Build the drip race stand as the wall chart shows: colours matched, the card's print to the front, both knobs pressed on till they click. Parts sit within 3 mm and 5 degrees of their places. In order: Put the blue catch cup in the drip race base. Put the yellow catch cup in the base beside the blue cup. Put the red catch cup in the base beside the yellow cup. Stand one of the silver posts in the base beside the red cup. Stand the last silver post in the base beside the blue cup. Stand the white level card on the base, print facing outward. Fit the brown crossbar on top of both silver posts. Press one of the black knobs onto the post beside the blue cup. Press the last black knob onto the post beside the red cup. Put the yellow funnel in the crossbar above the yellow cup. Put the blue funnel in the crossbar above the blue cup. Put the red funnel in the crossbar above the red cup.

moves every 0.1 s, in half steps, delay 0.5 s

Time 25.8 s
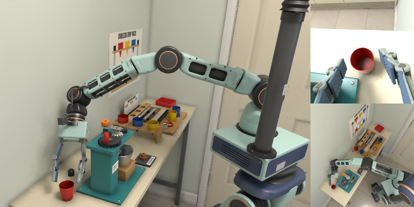C520 R438641440501576435400500498066e515547487

hold
R500500500502500499478
hold
R500500500500500500500
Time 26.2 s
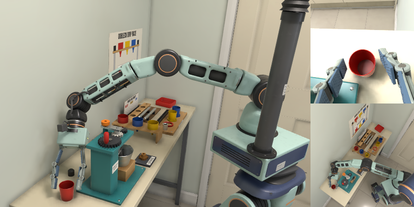C520 R438645437501576435400500498066e514549486

hold
hold
hold
R500486500
R498462501
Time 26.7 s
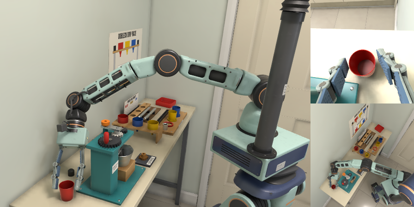C520 R438645437501577436400500498047e514549485

R500440513500504500500
R503430529500510500500
R502426547500516500500
R501424558500520500500
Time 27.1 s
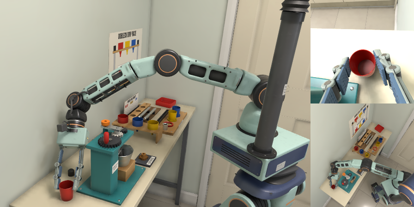C520 R438644438501576436400500499046e514549486

R502422568500522500500
R503422573500524500500
R506424577499526498500
R513430582500526497500
